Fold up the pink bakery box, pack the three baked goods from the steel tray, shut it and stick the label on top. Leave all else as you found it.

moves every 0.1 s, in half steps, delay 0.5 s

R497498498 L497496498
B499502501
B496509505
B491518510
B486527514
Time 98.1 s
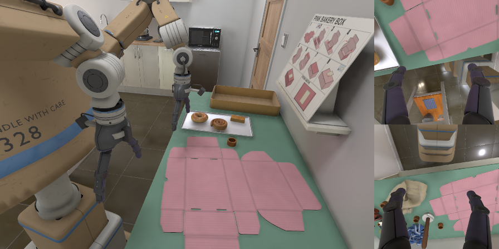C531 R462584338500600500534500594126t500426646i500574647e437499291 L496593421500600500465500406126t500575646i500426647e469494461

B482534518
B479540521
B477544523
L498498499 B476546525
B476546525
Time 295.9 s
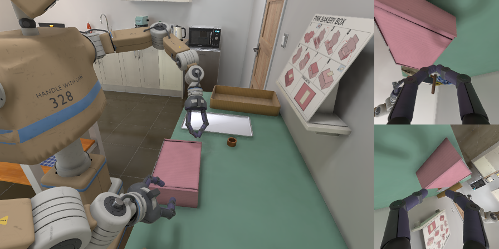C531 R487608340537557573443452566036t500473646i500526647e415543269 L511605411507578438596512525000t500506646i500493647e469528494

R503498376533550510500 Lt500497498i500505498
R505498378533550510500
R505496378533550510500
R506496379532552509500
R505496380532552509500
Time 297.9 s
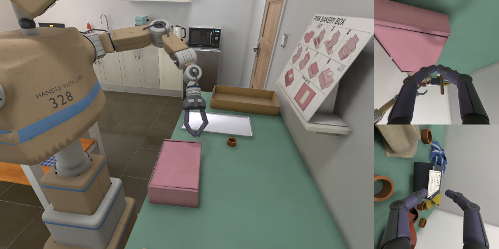C531 R497614238594533508532405503036t500473646i500526647e395557265 L510605412508579439599500514000t500507645i500493646e469526494

hold
L498498503
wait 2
R510516503t500505500i500495500
R521536503
R529538506t500505500i500495500
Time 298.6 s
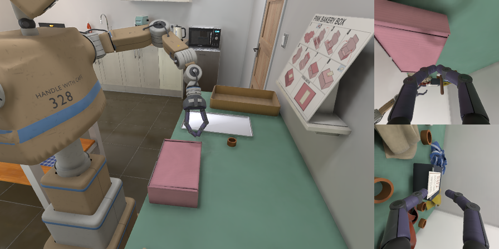C531 R497614239594533507533405503036t500473646i500526647e395557265 L511605412508579439599500514000t500507645i500493646e469526494

R529522506500502500500t500505500i500495500
R529510506t500505500i500495500
R522502506t500505500i500495500
R511498504t500505500i500494500
R502496504t500505500i500495500 Li500503498
Rt500505500i500494500
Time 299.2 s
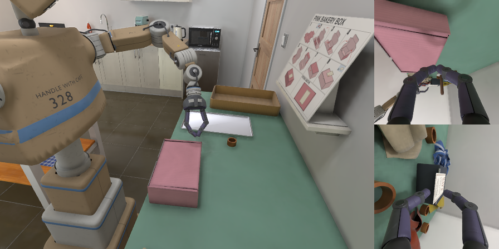C531 R502621239594533508533405503025t500479646i500521647e401564268 L511605412508579439599500514000t500507645i500493646e469526494

Rt500505500i500494500
Rt500505500i500494500 Lt500498499i500503499
Rt500505500i500494500
Rt500502500i500497499
Rt500505498i500491496
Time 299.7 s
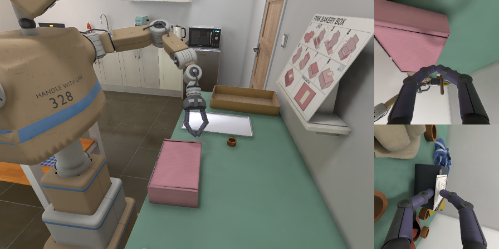C531 R506622239594533507533406502009t500487646i500513647e407568272 L511605412508579439599500514000t500507645i500493646e469526494

Rt500509495i500486492
Rt500510494i500484491
R498494503i500484492
R495490504t500510495i500484492
R491482504t500510496i500484493
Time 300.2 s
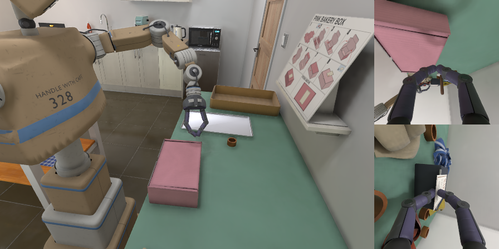C531 R506622239594533507533406502000t500492647i500508647e407568272 L511605412508579439599500514000t500507645i500493646e469526494

R484472504
R475460506
R464446507
R459436511
R455434522503500499500 Li500504499
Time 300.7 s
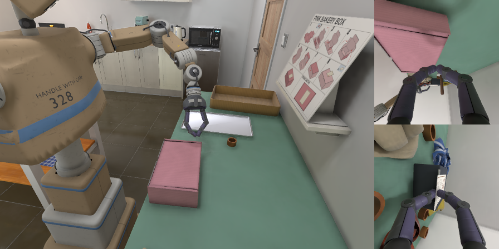C531 R506622239594533507533405502000t500494645i500506646e406568272 L511605412508579439599500514000t500507645i500493646e469526494

R454438535506500497500
R457442554509500496500
R461448570509500496500
R475464590
R490482603
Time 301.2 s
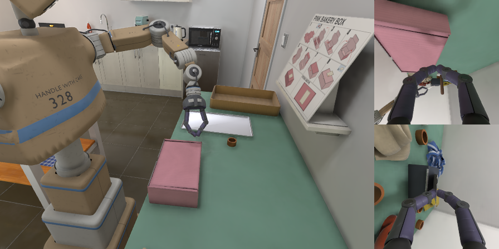C531 R499610241594533506533406502000t500494646i500506646e395555264 L510605412508579439599500514000t500507645i500493646e469526494

R501492612
R504496616501496498500
R503496613
R501494612
R501494612
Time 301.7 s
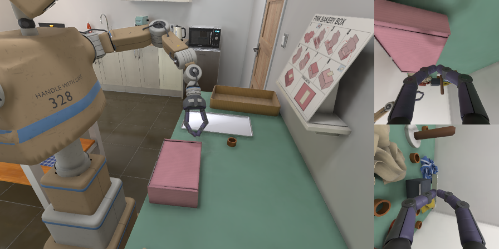C531 R490598257595530507531405497000t500494646i500506646e380543261 L510605412508579439599500514000t500507645i500493646e469526494

R501496617e548530505
R502496615
R504494616501498498500
R503496613
R502494615
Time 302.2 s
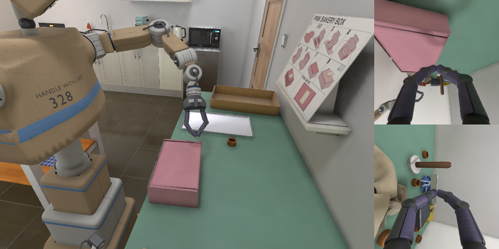C531 R492598287595530508530405497000t500494646i500506646e382545261 L511605412508579439599500514000t500507645i500493646e469526494

R501496612498500499500
R501496612e582584562
R502496592
R500498567
R498498536
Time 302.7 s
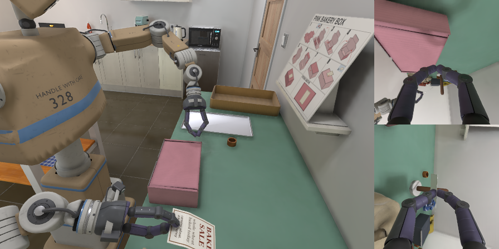C531 R493597316595529509530405497000t500494646i500506646e396555264 L511605412508579439599500514000t500507645i500493646e469526494

hold
R497496501
hold
hold
hold
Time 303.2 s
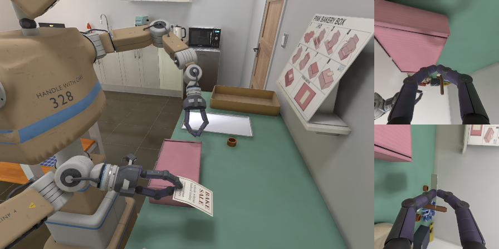C531 R494597339595529510530405497000t500494646i500506646e413574278 L511605412508579439599500514000t500507645i500493646e469526494

hold
R495498501
hold
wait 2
B496501500
B484505500
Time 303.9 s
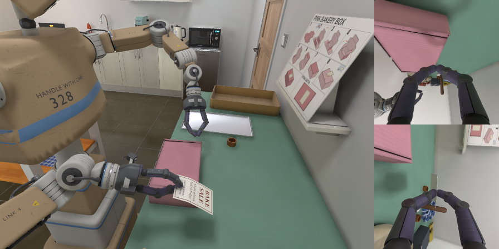C531 R495597339595529509529404497000t500494646i500506646e413576280 L511605412508579439599500514000t500507645i500493646e469526494

B469509500
B460512501
B460512501
B470508500
hold
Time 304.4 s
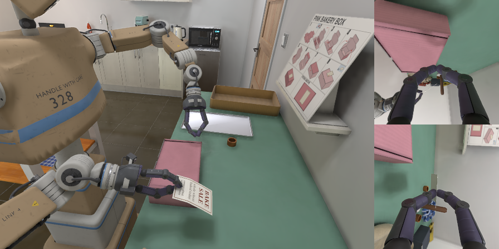C531 R494598340595529509529404497000t500494646i500506646e413576280 L510605412508579439599500514000t500507645i500493646e468526494

hold
hold
hold
hold
hold
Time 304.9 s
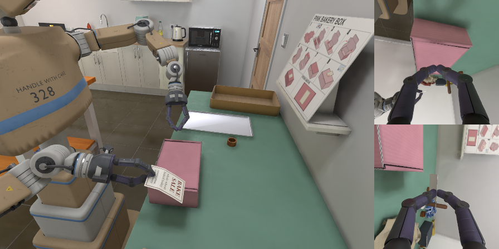C531 R475597348595528509529404497000t500494646i500506646e396576287 L492604420509579439599500514000t500507645i500493646e452526501

hold
hold
hold
Rt500510495i500486494
hold
